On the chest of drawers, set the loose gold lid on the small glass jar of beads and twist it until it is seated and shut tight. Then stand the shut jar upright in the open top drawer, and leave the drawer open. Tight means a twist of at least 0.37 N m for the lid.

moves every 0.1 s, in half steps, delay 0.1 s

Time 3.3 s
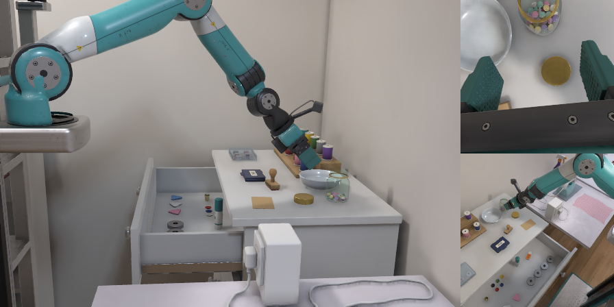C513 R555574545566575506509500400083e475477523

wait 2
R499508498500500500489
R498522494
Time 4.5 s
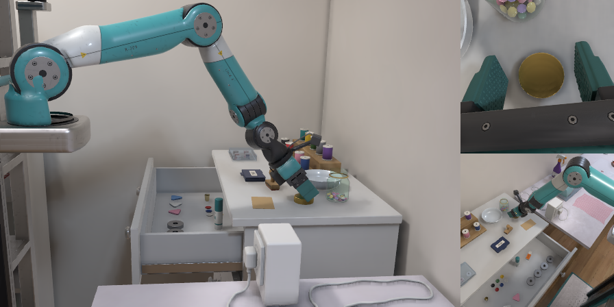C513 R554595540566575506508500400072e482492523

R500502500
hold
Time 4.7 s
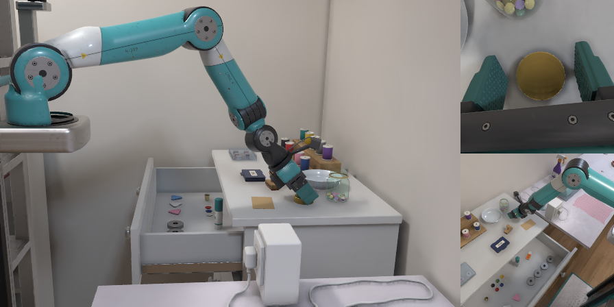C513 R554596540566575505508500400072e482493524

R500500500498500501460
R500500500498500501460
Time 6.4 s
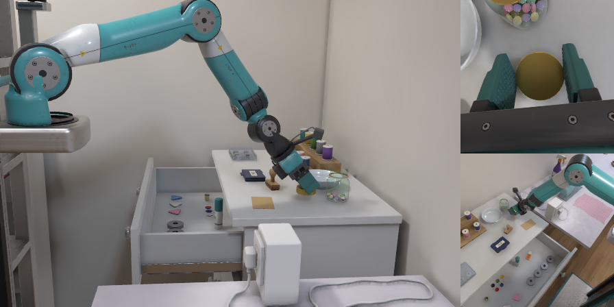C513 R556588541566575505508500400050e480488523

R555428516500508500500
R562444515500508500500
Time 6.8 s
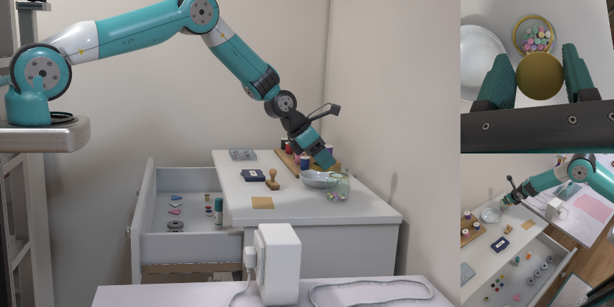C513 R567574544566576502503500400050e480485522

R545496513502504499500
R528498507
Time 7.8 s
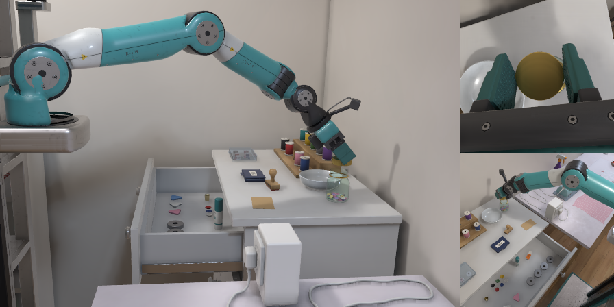C513 R579572547566575500499500400050e483495523

R553500513
R551502511
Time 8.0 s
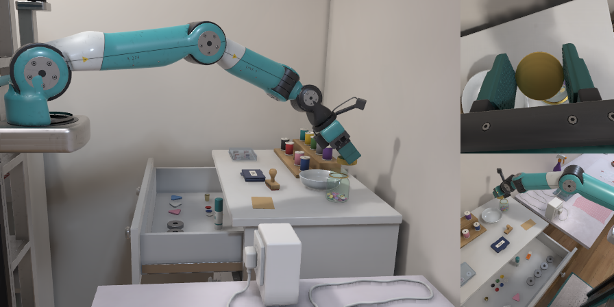C513 R584572548566576499498500400050e484501523

R533500507
R515496503e498590501
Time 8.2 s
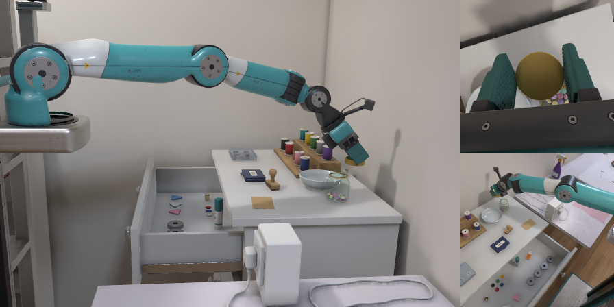C513 R589572549565576499498500400050e485513523

Re498550501
hold
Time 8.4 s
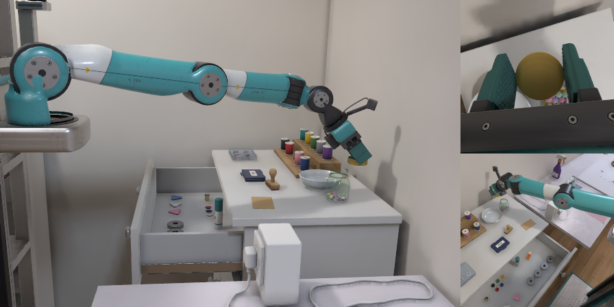C513 R590572549565576499498500400050e485523523

hold
R497500500e503448500
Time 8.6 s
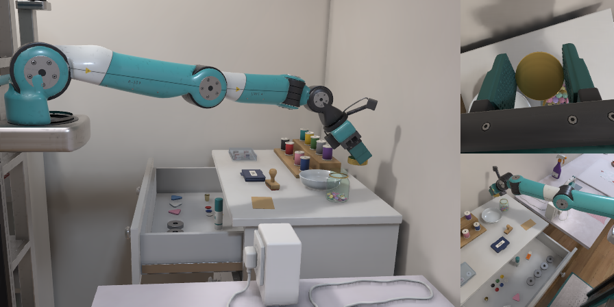C513 R590572549566575499498500400050e485525523

R485500497500498500500
R464498489500496500500
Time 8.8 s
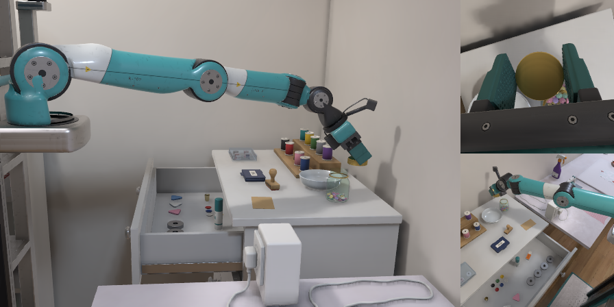C513 R589572549566575499499500400050e485522523

R451500485500494500500
R444502482500494500500
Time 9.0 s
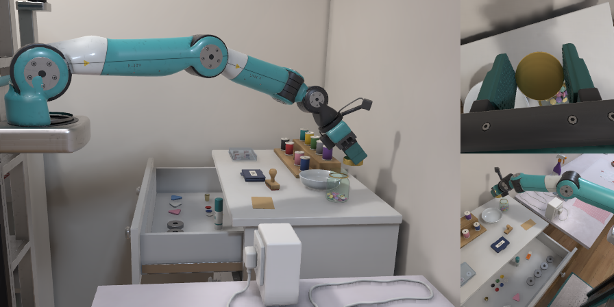C513 R585572548566575501501500400050e485508523

R444506482500494503500
R457506487500496503500
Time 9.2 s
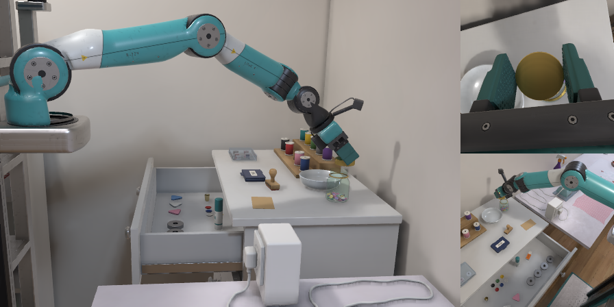C513 R579572546566575502503500400050e484497522

R474502492
R488502497500498500500
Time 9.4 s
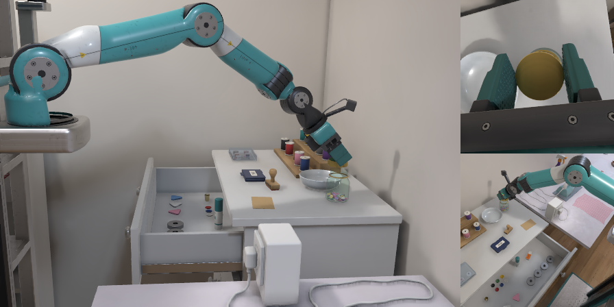C513 R575573545566575503504501400050e482491521

hold
hold
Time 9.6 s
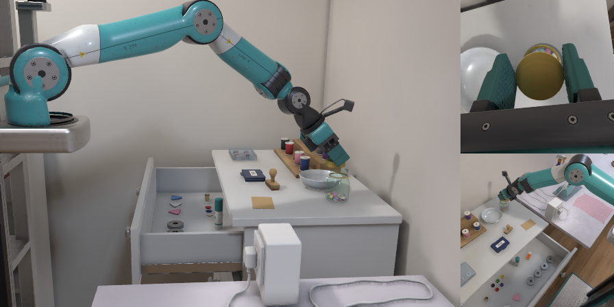C513 R574573545566575504505501400050e482490521

hold
R503500500499500498500
R504502502500500493500
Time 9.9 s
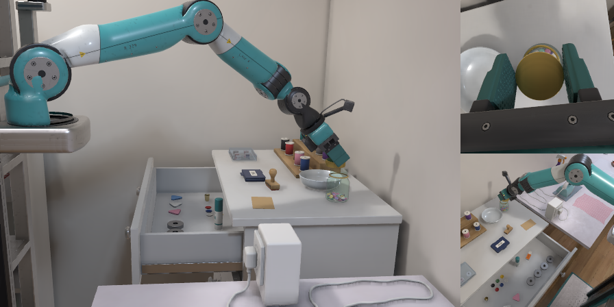C513 R574573545566575504505501400050e482490521

R504504502502500486500
R506504501501500482500
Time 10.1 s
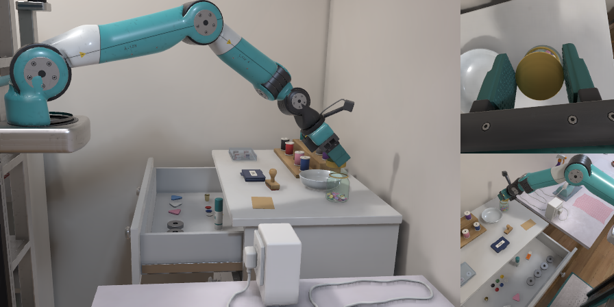C513 R574573545568574503505500400050e482490521

R506506501500500480500
R503508500501500482500
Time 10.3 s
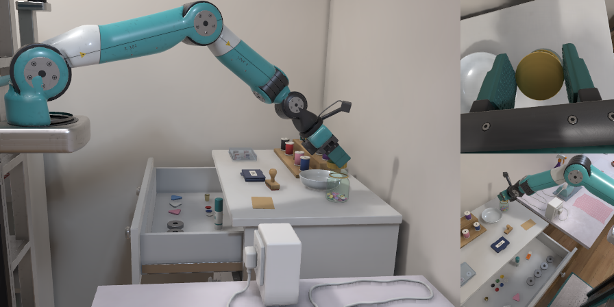C513 R575573545572569504505500400050e482491522

R500506500
R501502502
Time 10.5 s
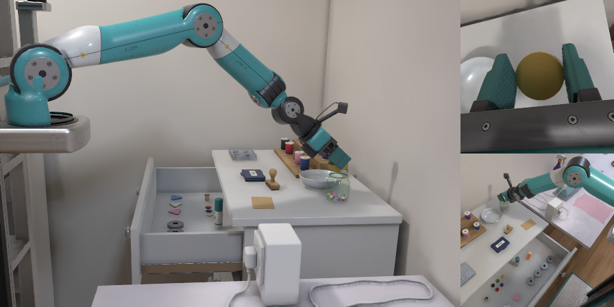C513 R575574545577564504505500400050e482492523

R504500502
R507502500
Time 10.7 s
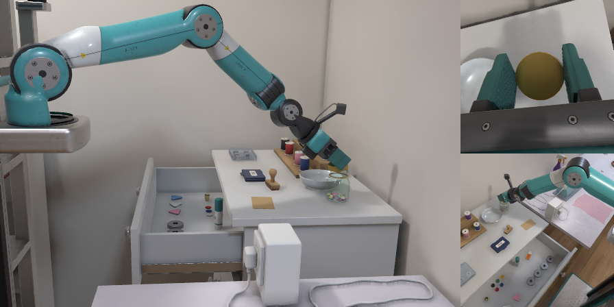C513 R575574545578563504505500400050e482492523

R507502500499500508500
R506506501499500518500
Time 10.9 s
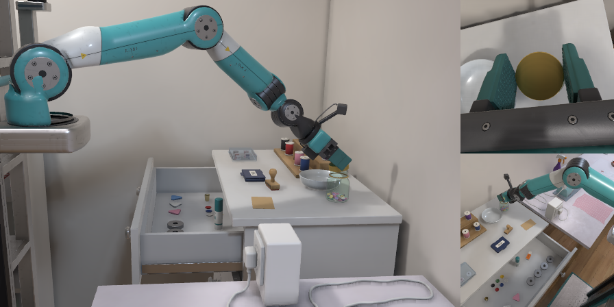C513 R576575545578563504505500400050e482493523

R503508500500500523500
R502510499500500523500
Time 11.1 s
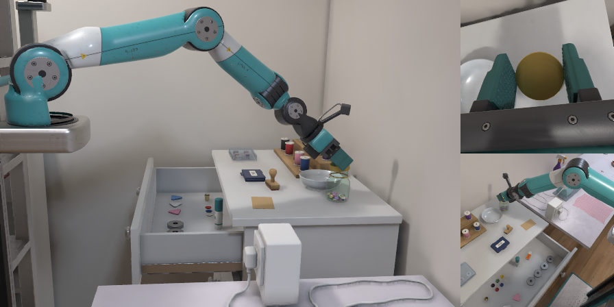C513 R577575545574568504505500400050e483494522

R502510499498500514500
R503510500
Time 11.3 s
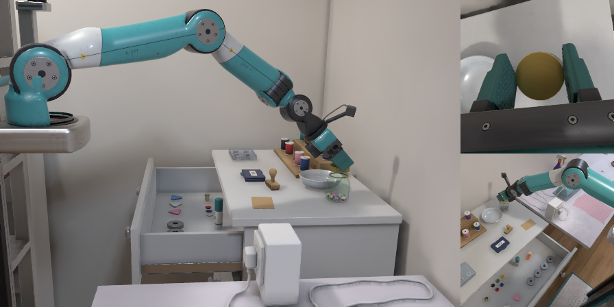C513 R577576545567574504505501400050e483495521

R501508502
hold
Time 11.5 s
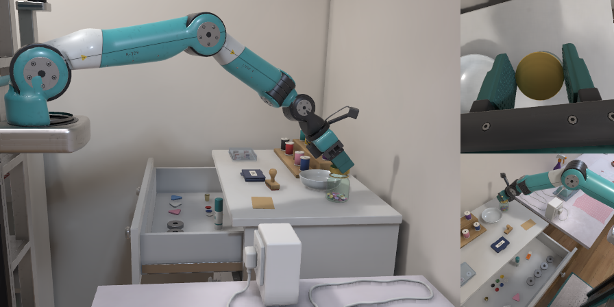C513 R577577545566575503505500400050e484496521

hold
hold
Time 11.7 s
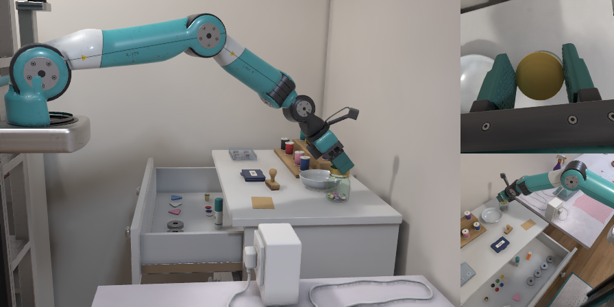C513 R577578545566575503505500400050e484497521

hold
hold
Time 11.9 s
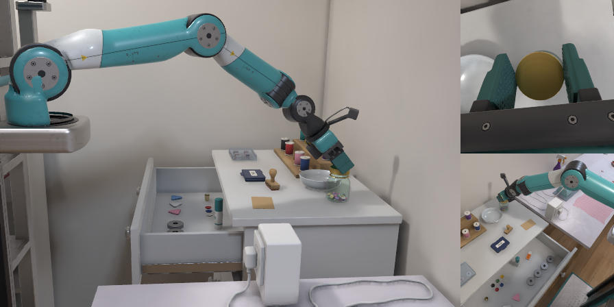C513 R577578545566575503505500400050e484497521

R494500499
R485500497
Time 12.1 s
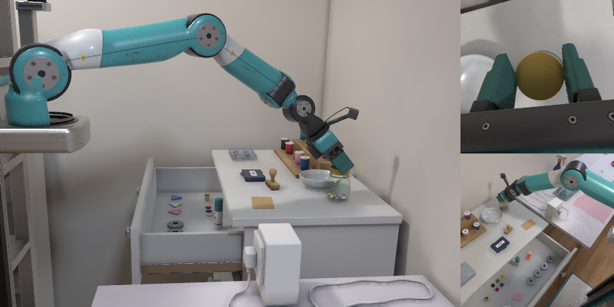C513 R577578545566575503505500400050e484497522

R474500495
R463500491501498502500
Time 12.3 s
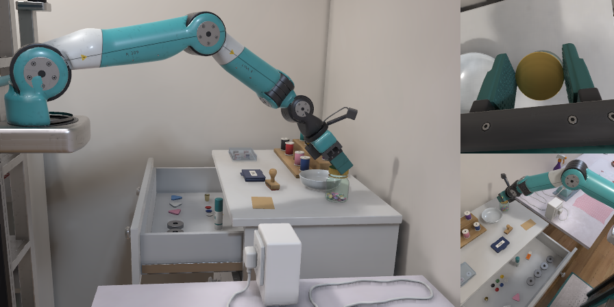C513 R576578545566575503505500400050e483495522

R453500488
R449500489
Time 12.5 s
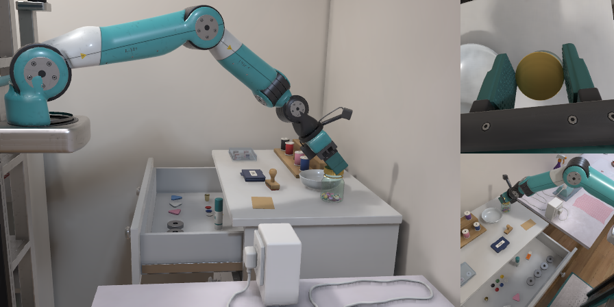C513 R572578544566575504506500400050e482491521

R444500490
R446502488498498501500
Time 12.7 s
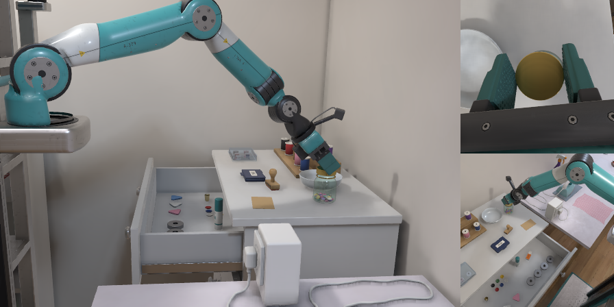C513 R566578543566575504506501400050e481487521

R450502488
R458502492
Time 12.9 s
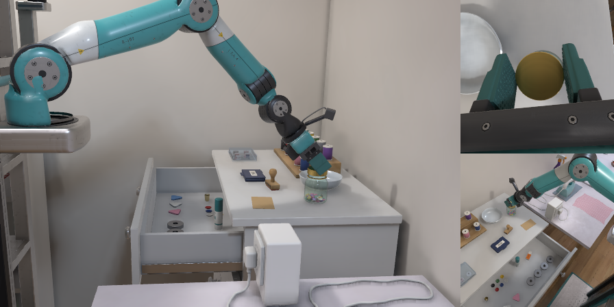C513 R561578542566575504507500400050e479482521

R471500495
R482502496501498502500
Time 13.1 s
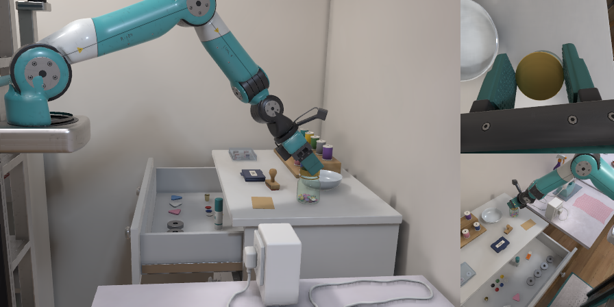C513 R556578541566575504507500400050e477480521

R493502498
hold
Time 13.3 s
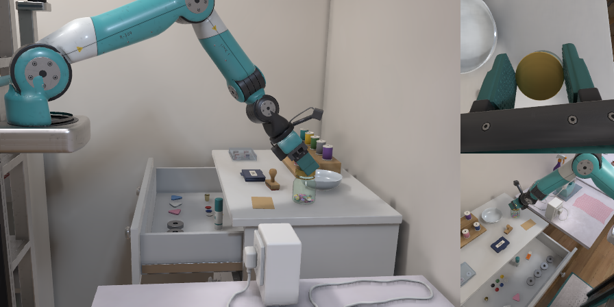C513 R554578540566575505507500400050e477478521

hold
R500502500500500500510
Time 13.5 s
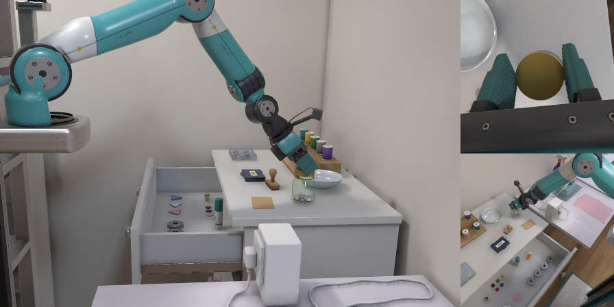C513 R554578540566575505508500400050e477478521

hold
R500500500
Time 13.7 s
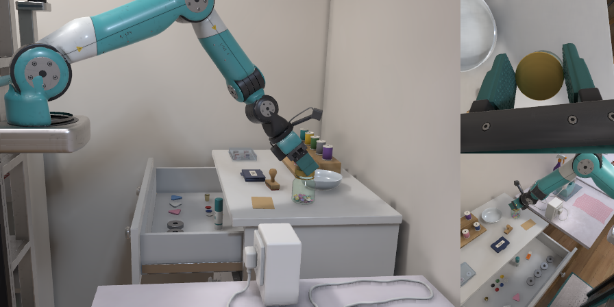C513 R553578540566575505508500400059e477478521

hold
R500494500500500503500
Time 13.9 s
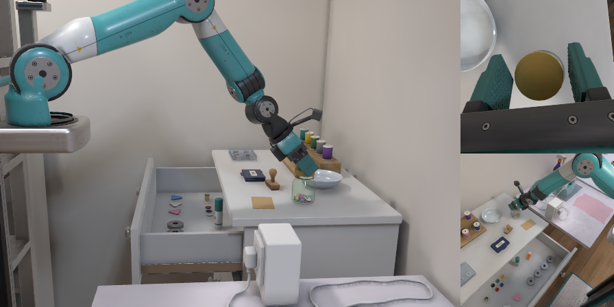C513 R553578540566575505508500400060e477478521

R498488501499500508500
R498484501499502516500
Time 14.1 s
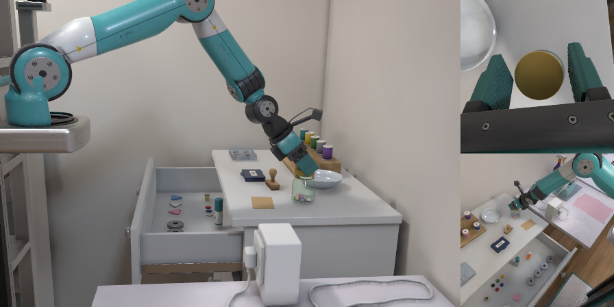C513 R553578540565576505508500400060e477478521

R498484501498502524500
R496488498497502530500
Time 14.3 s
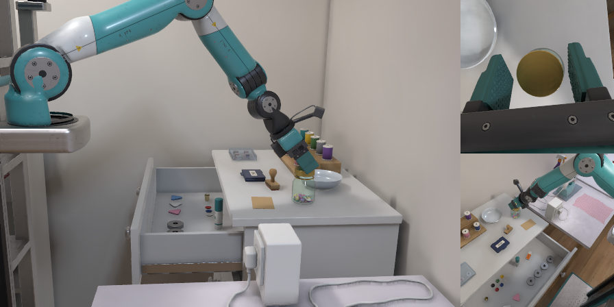C513 R553576540561579505507500400060e476477520

R496492498497502535500
R496498498498502540480
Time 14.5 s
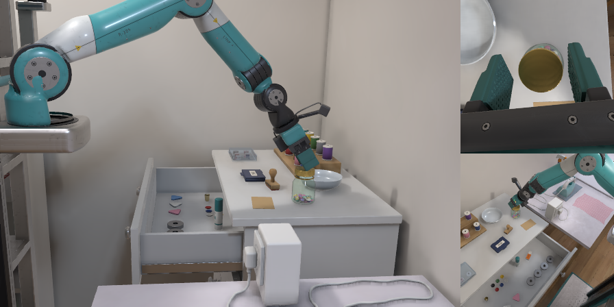C513 R553575540552585504506500400060e476476519

R493504500498500544500
R492508499498502544477
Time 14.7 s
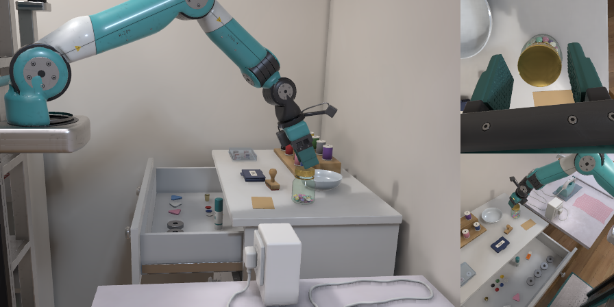C513 R552574540539592502506500400050e478477518

R492510499497502542500
R492510499498502537500
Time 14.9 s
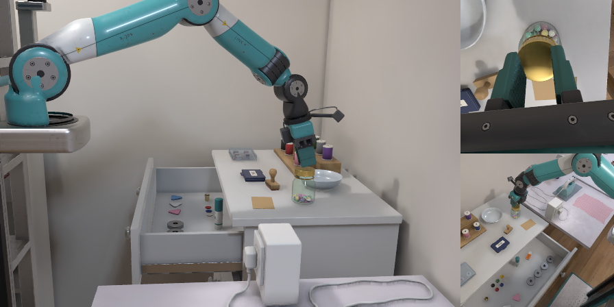C513 R552575540523597502505501400027e480481517

R494508499497502530500
R496506498499500521500
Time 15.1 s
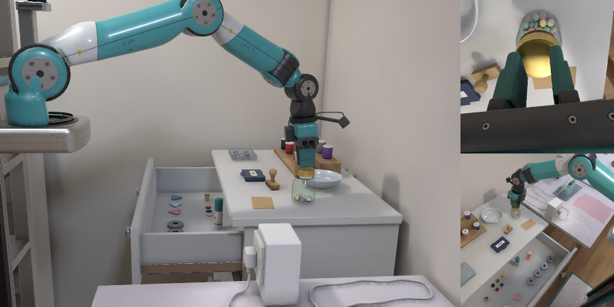C513 R551576540510600501504501400027e483487516

hold
hold
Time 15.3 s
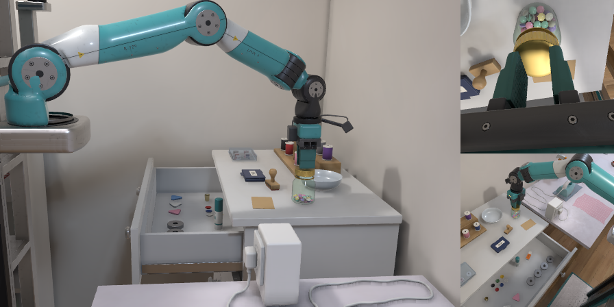C513 R550577540501600500504500400027e485491516

hold
R498506501
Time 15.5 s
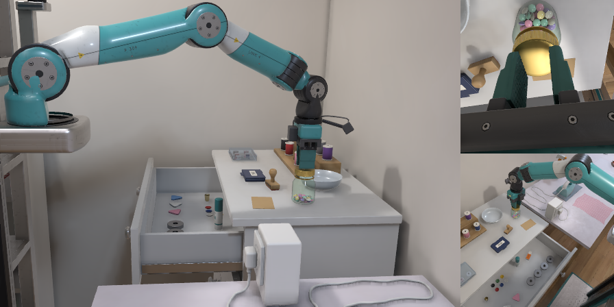C513 R550577540500600500504500400027e485491515

R498512501
R498522501
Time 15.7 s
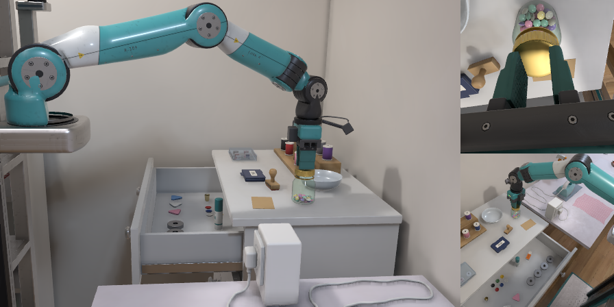C513 R550578540500600500504500400027e485492516

R497526500500502500500
R496536498500516500500
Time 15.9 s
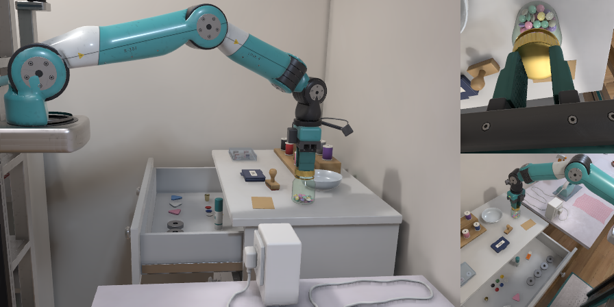C513 R550578540501600500504500400027e485492516

R495546496500534503500
R495548496500560503500
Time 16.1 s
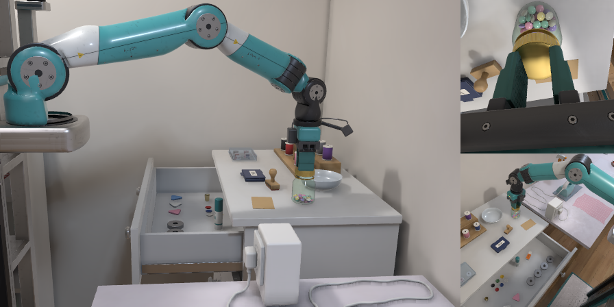C513 R550578540501600500496501400027e485492516

R495548496500584503500
R495548496500602503500
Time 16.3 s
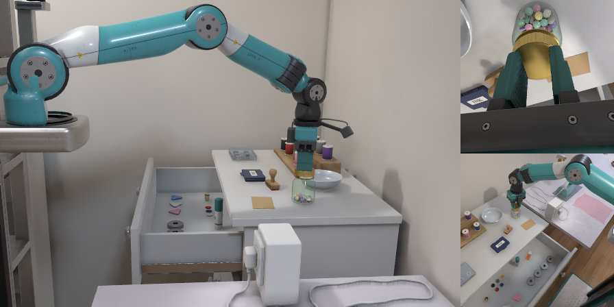C513 R550578540501600500472501404027e485493516

R495548496500612503500
R495548496500616503500
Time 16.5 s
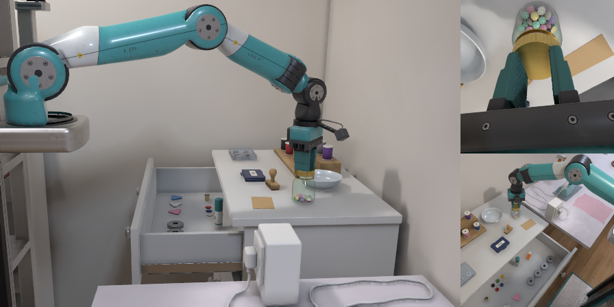C513 R550578540501600500438501422027e485493516

R495548496500612503500
R495548496500616503500
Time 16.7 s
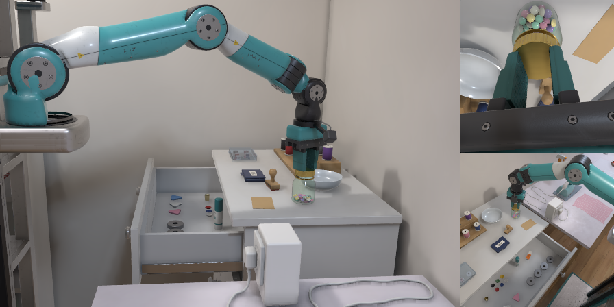C513 R550578540501600500412501453027e485493516

R495546496500616503500
R495546496500612503500
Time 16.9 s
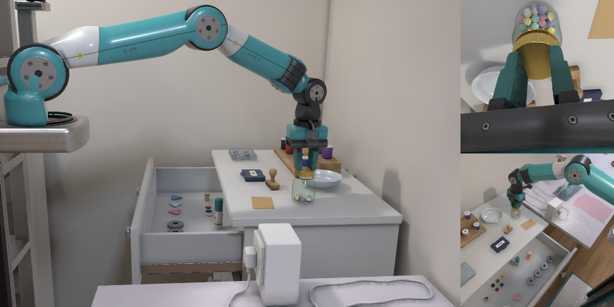C513 R550579540501600500400501494027e485493516

R494546495500614503500
R494546495501616502500
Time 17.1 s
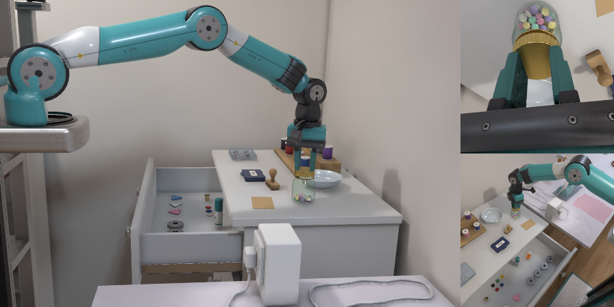C513 R550579540501600500406501534027e485493516

R494546495500616503500
R492546496500614503500
